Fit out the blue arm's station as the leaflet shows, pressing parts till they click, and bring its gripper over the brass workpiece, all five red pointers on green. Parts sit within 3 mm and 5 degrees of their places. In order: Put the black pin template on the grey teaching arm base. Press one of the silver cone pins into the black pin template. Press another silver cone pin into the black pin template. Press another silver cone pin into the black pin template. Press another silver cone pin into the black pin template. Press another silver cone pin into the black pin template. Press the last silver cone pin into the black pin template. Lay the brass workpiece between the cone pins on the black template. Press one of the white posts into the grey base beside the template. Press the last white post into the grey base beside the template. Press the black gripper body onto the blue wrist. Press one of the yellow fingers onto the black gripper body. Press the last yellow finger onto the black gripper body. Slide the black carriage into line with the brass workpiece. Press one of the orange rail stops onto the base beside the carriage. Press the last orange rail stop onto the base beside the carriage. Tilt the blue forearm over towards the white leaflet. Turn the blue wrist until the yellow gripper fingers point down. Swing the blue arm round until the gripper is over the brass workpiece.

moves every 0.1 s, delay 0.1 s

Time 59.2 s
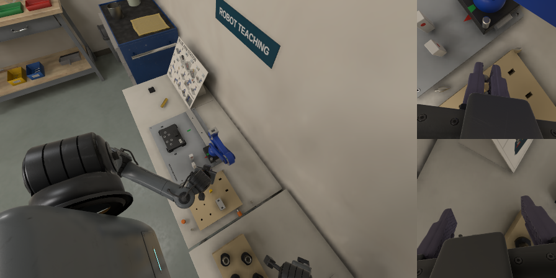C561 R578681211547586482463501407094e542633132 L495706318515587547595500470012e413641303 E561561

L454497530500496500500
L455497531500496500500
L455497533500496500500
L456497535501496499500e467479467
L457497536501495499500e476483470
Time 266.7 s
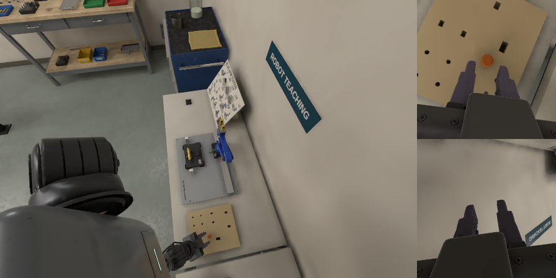C561 R547700201553537577418500557031e522618100 L495740242551582525544501410032e402637246 E561561

L511516505
L504509503
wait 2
L500500500500500500469
hold
L500500500
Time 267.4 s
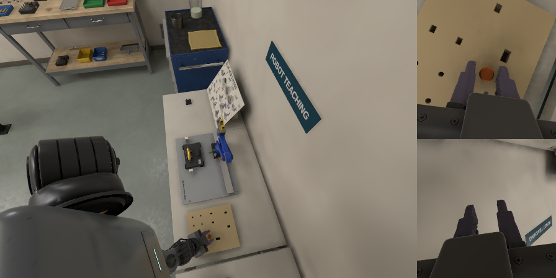C561 R548700201553537577418500557031e522618100 L499746244552582525544500410032e409641247 E561561

hold
hold
hold
L500498500
L500490500
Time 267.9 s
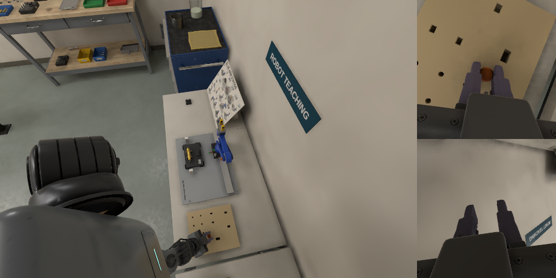C561 R548700201553537577418500557031e522618100 L499746244552582525544500410018e409641247 E561561

L499480500
L494470503
L487463508e470487509
L476465514500500500500
L467472519
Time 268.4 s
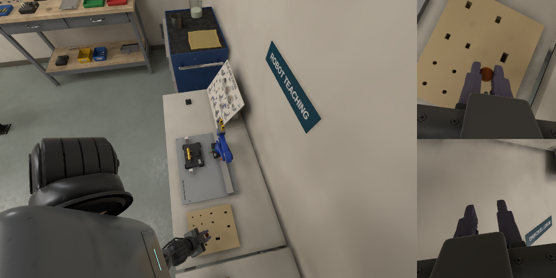C561 R548700201553537577418500557031e522618100 L495731246552582525543500410018e400637248 E561561

L462479523
L461484523
L465484521
L473483517
L485489509
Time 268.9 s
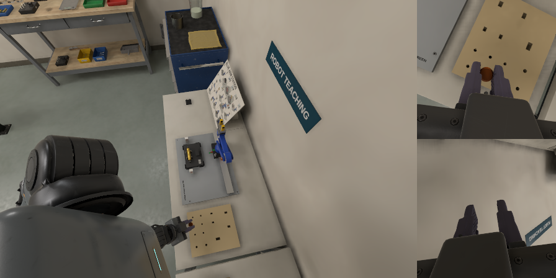C561 R548700201553537577418500557031e522618100 L476720257552582525543500410018e381625260 E561561

hold
hold
hold
R500489501 L499488501
R500479501 L500476500
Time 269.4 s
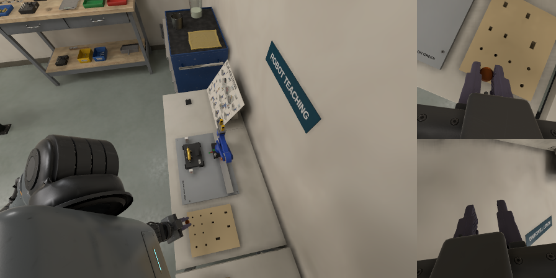C561 R548699202553537577418500557031e522618100 L473718259552582525543500410018e377621262 E561561

R500477500 L500472499e491490506
R500480499 L500474500e494495514
R500488500 L500484501e497499512
hold
L500499500
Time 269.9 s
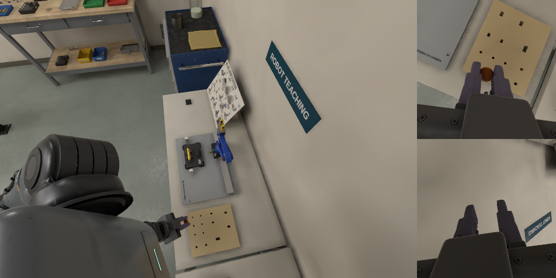C561 R548689202553537577418500557031e525612097 L473706259552582525543500410018e374618267 E561561

hold
L500500500
L499502498499501500500
L496507492499502501500
L491513485498504501500
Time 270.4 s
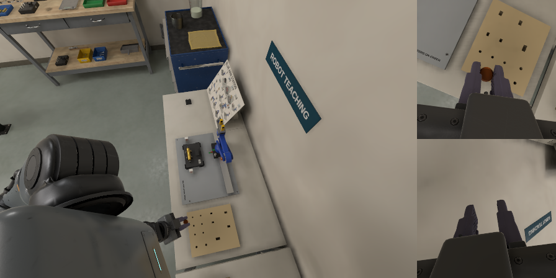C561 R548689202553537577418500557031e525612097 L473706258552582524543499410018e374618267 E561561

L486520475496507502500
L479526467493510504500
L470532458491513505500
L460537448489516507500
L450537444488520510500
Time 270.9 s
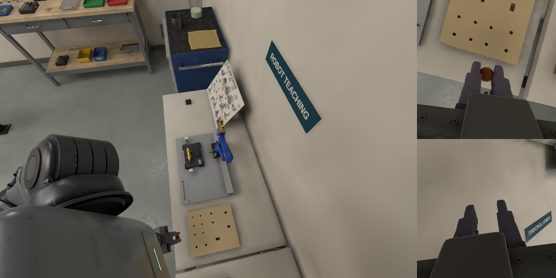C561 R548689202553537577418500557031e525612097 L461720240549587505526491404018e374618270 E561561

L444534444487523513500
L439530448486524515500e502502504
L436525452487525518500e501501495
L429520455488527521500e502502489
L421517460489531525500e504504480
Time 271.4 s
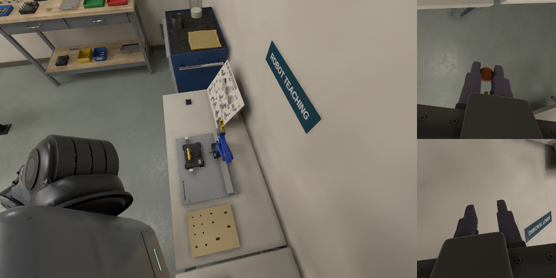C561 R548690202553537577418500557031e525612097 L429737212517593469489470405018e375619272 E561561

L417511468491533529500e507505471
L419505477494532529500e510507468
L421499486498532529500e514509471
L422495496501532529500e518514479
L427491506504531528500e520518487
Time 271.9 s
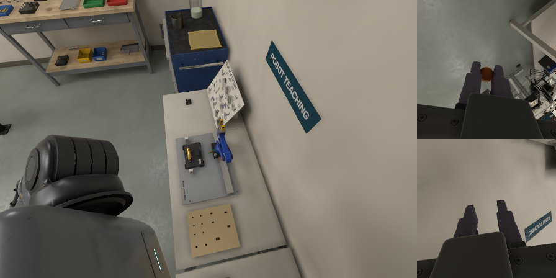C561 R548690202553537577418500557031e525612097 L384741198449580469460446426018e379622258 E561561

L436488514507529524500e521519493
L446486520508526519500e520517496
L455486524508524516500e518514497
L462487527508521513500e515512496
L469487527508519510500
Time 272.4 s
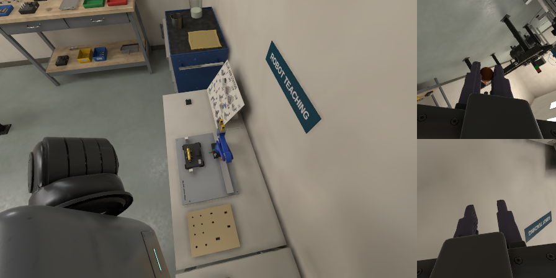C561 R548690202553537577418500557031e525612097 L355735207418557508450437440019e389631254 E561561

L475487527508517509500
L481489525507514507500
L487491520505511505500
L491493515503508503500
L495495509502505502500
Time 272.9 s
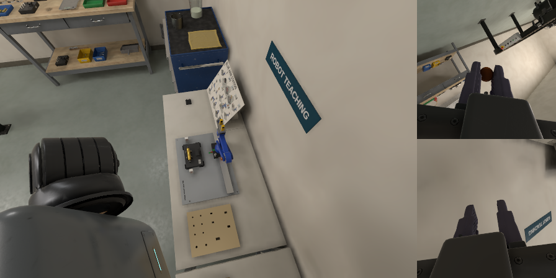C561 R548690202553537577418500557031e525612097 L342729221418541540442437448019e394634253 E561561

L498498504
hold
hold
B503499496
B511497482
B522494466
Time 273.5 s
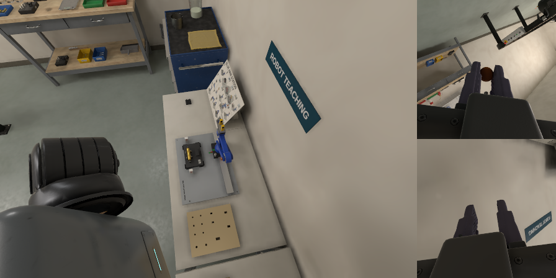C561 R547690202553537577418500557031e525612097 L341728223419540543442437449019e394634253 E561561

B528493456
B526493459
B517495473
B509498487
B511499483
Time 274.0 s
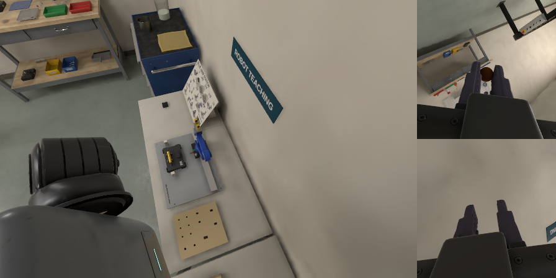C561 R548689202553536577418500557031e525612097 L341728223419540543442437449019e394634253 E561561

B521498468
B528496457
B527496459
B518498473
B509499486
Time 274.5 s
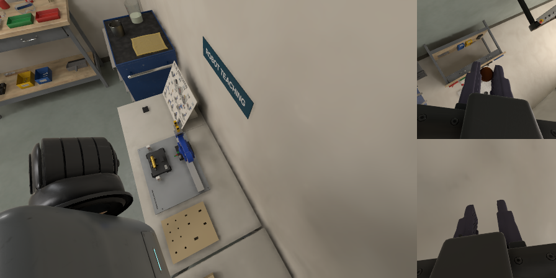C561 R548689202553536577418500557031e525612097 L342728223419540543442437449019e394634253 E561561

B511500482
B521500468
B529500458
B528500460
B518500474
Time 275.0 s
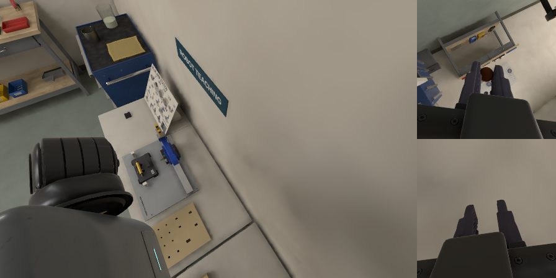C561 R548690202553537577418500557031e525612097 L341728223419540543441437449019e394634253 E561561

B509501487
B512502482
B522503466
B528504456
B526504460
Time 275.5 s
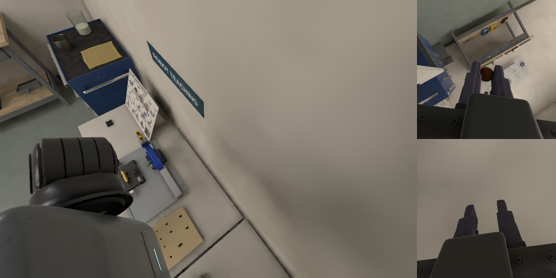C561 R547690201553537577418500557031e525612097 L340727222419540543442437449019e394634253 E561561

B517502476
hold
hold
hold
hold
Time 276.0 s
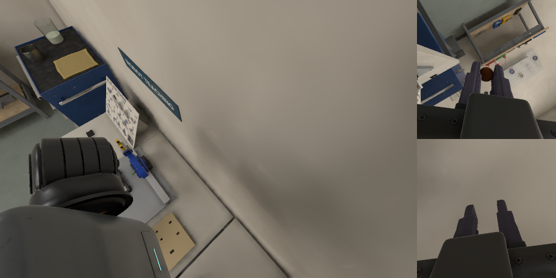C561 R548689201553537577418500557031e525612097 L341728222419540543442437449019e394634253 E561561

hold
hold
hold
hold
R500502500 L500502500
R500507500e500507500 L500507500e500507500
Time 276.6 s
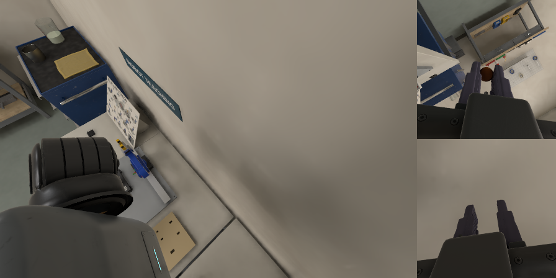C561 R548690202553537577418500557031e525612097 L341728223419540543442437449019e394634253 E561561

R500514500e500514500 L501514500e499515501
R500520500e500520500 L500520500e500520500
R500524500e499523501 L499525500e504522496
R500524500e499523501 L500525499e504522496
R500523500e499522501 L501523500e502521498
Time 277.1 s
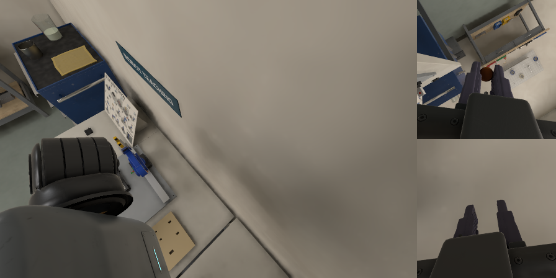C561 R548691202553537577418500557031e524612097 L341729223419540543442437449019e395635252 E561561

R500521500e500521500 L500520500e500520500
R500519500e500520500 L500519500e499520501
R500519500e500520500 L500520500e499520501
R500520500e500521500 L500520500e500521500
R500520500e500521500 L500520500e500520500
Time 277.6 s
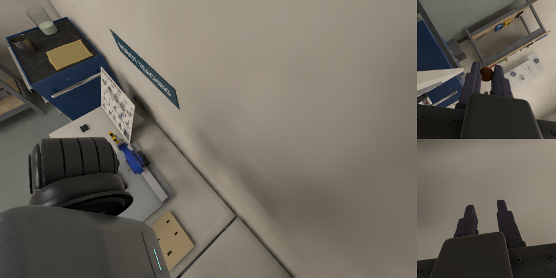C561 R548691201553537577418500557031e524613097 L341730223419540543442437449019e396635251 E561561

R500520500e500520500 L500520500e500520500
R500517500e501519499 L500517500e497519503
R500511500e502514498 L500511500e493515507
hold
hold
